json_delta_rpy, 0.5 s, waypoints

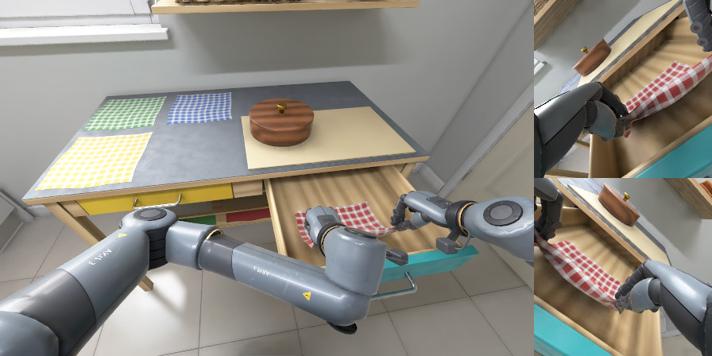R 429 -327 764, 13 3 -99, 97 22 13, 0, tips 17 40 125, 24 54 126, 6 50 124, -14 43 56. L 403 -130 747, 15 2 -99, -99 -9 -15, 0, tips 18 -42 122, 24 -57 124, 6 -54 123, -14 -43 57. Base. Head 0 45. Camera 131 0 1220, 71 0 -71, 0 -100 0

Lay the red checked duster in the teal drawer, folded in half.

{"right": {"position": {"x": 20.0, "y": 5.0, "z": -20.0}, "rotation": {"roll": -0.7, "pitch": 4.0, "yaw": 0.1}, "thumb": {"thumb_x": 5.3, "thumb_y": 36.7, "thumb_z": -18.5}, "index": {"index_x": -2.0, "index_y": -21.7, "index_z": -9.9}, "middle": {"middle_x": 0.0, "middle_y": -14.9, "middle_z": -9.0}, "ring": {"ring_x": 0.2, "ring_y": -0.7, "ring_z": 0.6}}, "left": {"position": {"x": 10.0, "y": 5.0, "z": -20.0}, "rotation": {"roll": -0.4, "pitch": 3.7, "yaw": 0.0}, "thumb": {"thumb_x": 2.9, "thumb_y": -24.5, "thumb_z": -12.3}, "index": {"index_x": -1.0, "index_y": 15.6, "index_z": -6.4}, "middle": {"middle_x": 0.0, "middle_y": 10.5, "middle_z": -5.8}, "ring": {"ring_x": 0.1, "ring_y": -0.1, "ring_z": 0.0}}, "head": {"pan": 0.9, "tilt": -0.1}}
